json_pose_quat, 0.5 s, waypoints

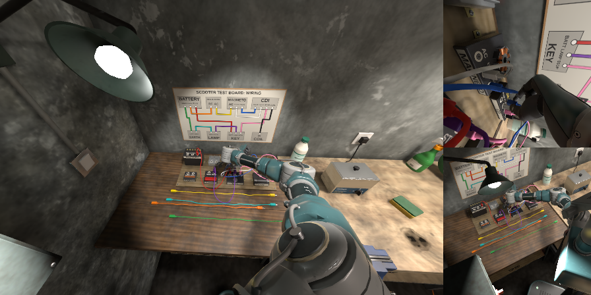R 496 -582 80, -46 -61 -65, 80 -60 -1, 0, tips 16 36 124, 16 57 125, 7 45 62, -10 43 56, -22 42 51. Base. Camera 118 -59 719, 58 -47 -66, -63 -77 0
{"arm": {"position": [0.496, -0.582, 0.080], "rotation": [0.186, 0.810, 0.408, -0.377], "gripper": 0.000, "thumb": [0.016, 0.036, 0.124], "index": [0.016, 0.057, 0.125], "middle": [0.007, 0.045, 0.062], "ring": [-0.010, 0.043, 0.056], "little": [-0.022, 0.042, 0.051]}, "base": [0.000, 0.000, 0.000]}

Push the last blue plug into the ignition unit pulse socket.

{"arm": {"position": [0.497, -0.582, 0.072], "thumb": [0.019, 0.054, 0.118], "index": [0.019, 0.040, 0.118]}}
